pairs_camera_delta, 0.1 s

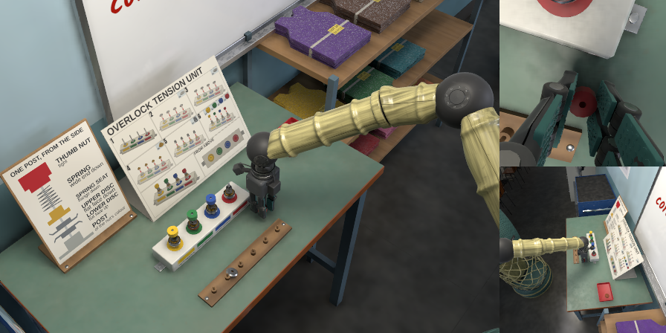R 35 110 1583, 0 66 75, 65 -57 50, 23. Camera 1291, -1 -67 -75

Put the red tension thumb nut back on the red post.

position x=-1 y=-20 z=-24 rotation rx=+0.0 ry=-0.7 rz=-0.7 grip=-23
